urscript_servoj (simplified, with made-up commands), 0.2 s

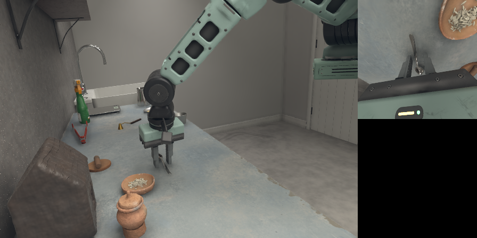R joints -66 69 -37 82 33 38 62, 681 257 18, 19 -15 -97, 61 79 0, 28. Torso joints 727. Camera 334 765 316, 47 -84 -28, -88 -46 -9
servoj([-1.1591, 1.2122, -0.6384, 1.4229, 0.5832, 0.6702, 1.0889])
rq_move(191)
set_torso([0.727])

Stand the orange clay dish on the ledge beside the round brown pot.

servoj([-1.1673, 1.1860, -0.6505, 1.4271, 0.5712, 0.6938, 1.0934])
